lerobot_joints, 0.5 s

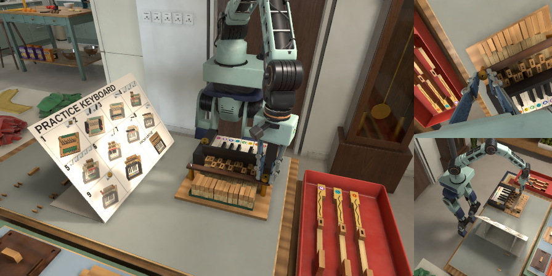R joints -30 52 -4 80 3 48 34, 559 264 104, 1 -1 -100, -15 -99 1, 23. Torso joints 437. Base. Camera 1144 308 579, -79 -30 -54, -35 94 0
{"j1.pos": -29.8, "j2.pos": 51.5, "j3.pos": -4.3, "j4.pos": 79.8, "j5.pos": 3.2, "j6.pos": 48.4, "j7.pos": 33.9, "grip.pos": 17, "t1.pos": 437.0, "forward.pos": 0.0, "left.pos": 0.0, "turn_left.pos": 0.0}

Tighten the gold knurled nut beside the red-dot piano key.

{"j1.pos": -38.9, "j2.pos": 52.8, "j3.pos": -18.9, "j4.pos": 80.0, "j5.pos": 18.5, "j6.pos": 49.9, "j7.pos": 88.1, "grip.pos": 8, "t1.pos": 437.1, "forward.pos": 0.0, "left.pos": 0.0, "turn_left.pos": 0.0}
